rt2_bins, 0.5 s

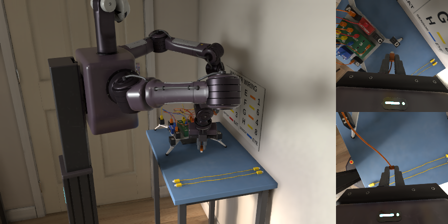R 399 -100 130, 15 31 -94, 90 -43 0, 12. L 559 75 202, 8 5 -100, 55 -84 0, 12. Base. Camera -170 -1166 789, 34 86 -38, 93 -37 -2

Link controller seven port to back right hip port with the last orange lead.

0 153 202 171 149 119 158 255 126 155 136 108 159 187 255 128 128 128
